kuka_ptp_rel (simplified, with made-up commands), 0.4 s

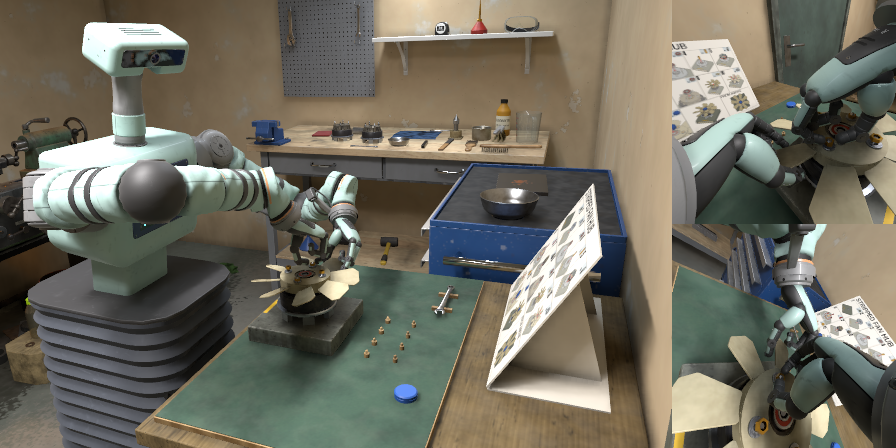R joints 103 43 -87 117 80 -66 84, 431 36 137, 0 -2 -100, 74 68 -1, 4, tips 15 28 90, 15 51 92, 5 38 52. L joints 38 42 -23 115 92 -78 63, 463 75 120, -26 -59 -76, -92 40 0, 20, tips 13 -16 105, 12 -61 106, 5 -36 62. Torso joints 245. Base. Camera 885 -912 583, -37 87 -32, 93 37 -4

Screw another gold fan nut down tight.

R: PTP_REL {A1 -8.19, A2 -0.22, A3 8.29, A4 -14.26, A5 38.04, A6 6.31, A7 -80.43}
R: GRIP(5.1)
R: SET_index({index_x -1.0, index_y 0.7, index_z 0.1})
R: SET_middle({middle_x 0.0, middle_y 0.0, middle_z 1.1})
L: GRIP(17.4)
